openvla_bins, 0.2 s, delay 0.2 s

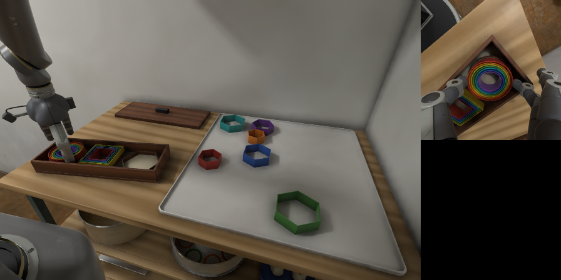R -451 24 735, 0 84 55, -59 -44 68, 95, tips 0 -62 176, 30 103 173, 0 56 178, -30 102 172. Base. Camera 458, -2 -85 -53

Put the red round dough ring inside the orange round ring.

128 128 128 128 128 128 168 128 121 128 128 128 128 128 136 128 128 128 128 128 128 128
